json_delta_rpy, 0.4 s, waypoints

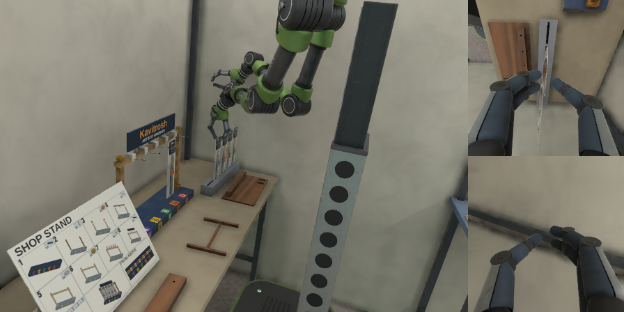R 602 -406 489, 94 15 -31, 25 33 91, 13, tips 0 -16 146, 12 15 147, -12 15 147. L 482 -222 264, -4 0 -100, 100 -1 -4, 16, tips 0 17 146, 12 -16 147, -12 -16 146. Base. Camera -123 1290 794, 30 -88 -36, -93 -36 10

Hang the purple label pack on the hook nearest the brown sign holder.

{"right": {"rotation": {"roll": -0.1, "pitch": 0.0, "yaw": 0.0}, "thumb": {"thumb_x": 0.0, "thumb_y": -0.2, "thumb_z": 0.1}, "index": {"index_x": 0.0, "index_y": 0.4, "index_z": 0.1}, "middle": {"middle_x": 0.0, "middle_y": -0.1, "middle_z": 0.0}}, "left": {"position": {"x": -0.2, "y": 0.0, "z": 0.1}, "rotation": {"roll": -0.1, "pitch": 0.0, "yaw": 0.0}, "grip": 0.01, "thumb": {"thumb_x": 0.0, "thumb_y": -9.1, "thumb_z": 0.1}, "index": {"index_x": 0.0, "index_y": 8.7, "index_z": 0.2}, "middle": {"middle_x": 0.0, "middle_y": 7.3, "middle_z": 0.1}}}
